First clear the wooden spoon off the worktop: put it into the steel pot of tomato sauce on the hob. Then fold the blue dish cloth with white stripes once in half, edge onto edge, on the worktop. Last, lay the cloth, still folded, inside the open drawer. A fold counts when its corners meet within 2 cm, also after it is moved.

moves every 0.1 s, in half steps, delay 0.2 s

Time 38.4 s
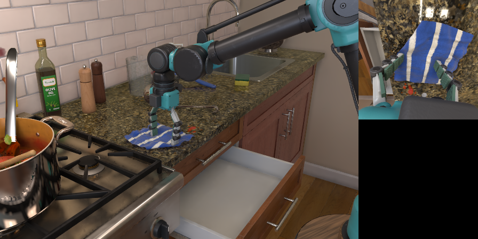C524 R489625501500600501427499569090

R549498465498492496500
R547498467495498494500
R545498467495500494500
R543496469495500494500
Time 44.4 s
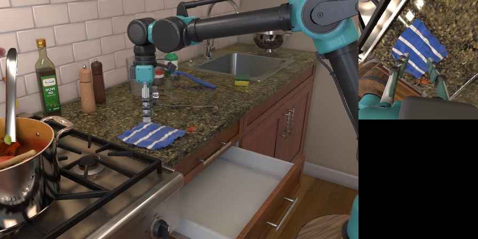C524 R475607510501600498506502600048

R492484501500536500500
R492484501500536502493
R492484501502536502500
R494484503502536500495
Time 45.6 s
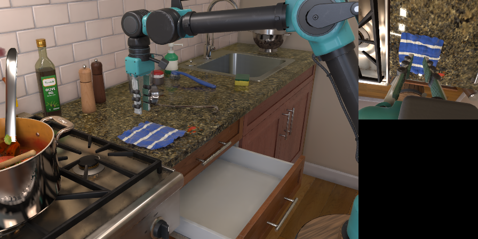C524 R471602511500600500558500582028

R509508489500472500500
R509512487500466500500
R510512485500464500500
R510512485498464500500
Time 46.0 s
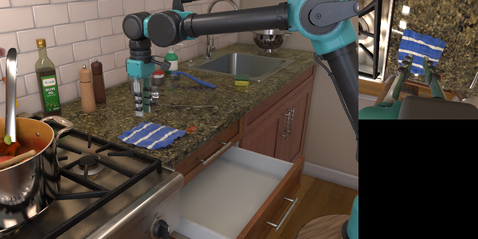C524 R472603509500600500545500590028

R510512485498466500500
R510514485500466500500
R510512485500464500500
R510512485498464500500
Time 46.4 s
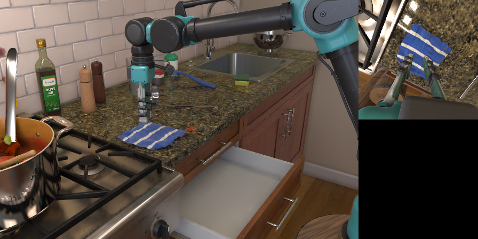C524 R474607506500600499520501598028

R508512485498464500500
R508512485500464500500
R510512485500466500500
R510514485500466500500
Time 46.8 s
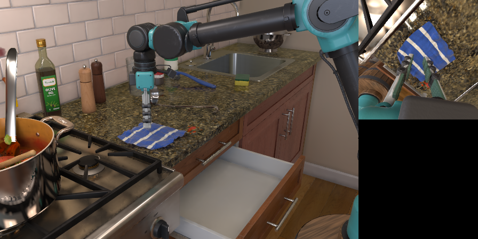C524 R475610503500600499496501600028

R510518483498466500500
R510524483498466500500
R510530485500476500500
R509530487500488500500
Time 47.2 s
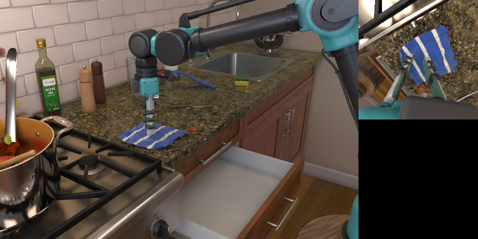C524 R477615499501600498468502595028

R505526491
R504520496
R504510498
hold
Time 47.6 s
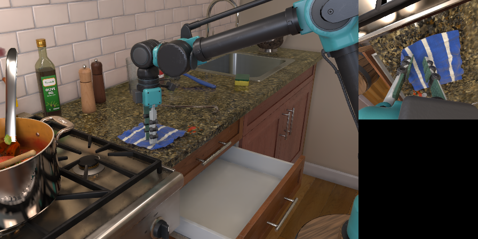C524 R478622497501600498460502591028

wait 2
R504498500500500500513
R504498500500500500525
R502498500
R500498500500500500538
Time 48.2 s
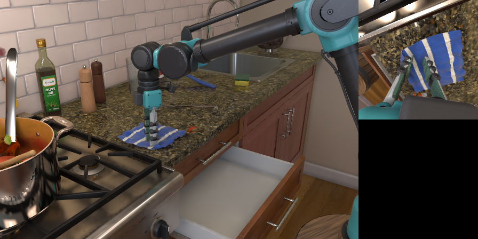C524 R478622497501600498460502591028

R502498500
R504500500
R502500500
R500500500
